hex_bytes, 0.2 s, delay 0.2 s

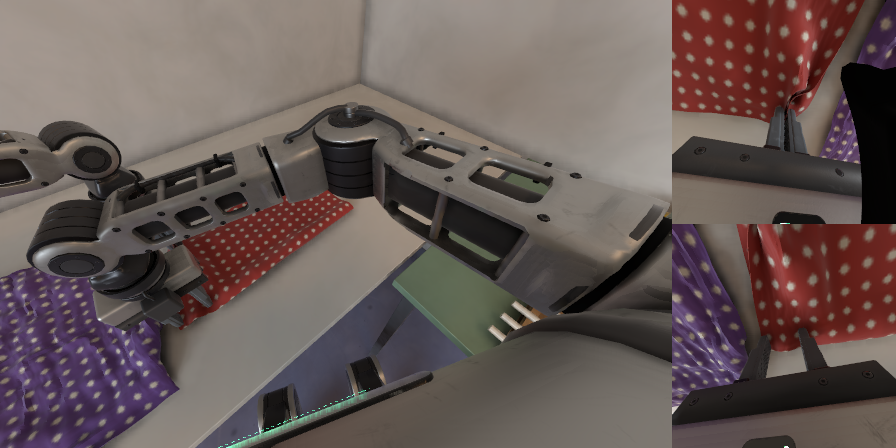R -246 397 130, 1 100 0, 76 -1 64, 39. L -327 383 260, 0 100 0, -77 1 -64, 3. Base. Head -17 52. Camera 1212, 0 78 62, 100 0 0

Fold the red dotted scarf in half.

800800800800800800ABC800800800800800800F63800800800800800
